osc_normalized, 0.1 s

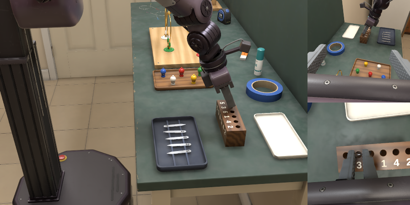R 562 -361 73, 40 -1 -92, -3 -100 0, 12. L 481 84 313, 25 -92 -29, -97 -24 -8, 110. Camera 308 -1204 615, 4 84 -53, 100 -6 -2

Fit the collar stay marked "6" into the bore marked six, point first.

[-0.049, -0.027, 0.050, 0.000, 0.067, 0.014, 0.71, 0.000, 0.000, 0.000, 0.000, 0.000, 0.000, -1.00]
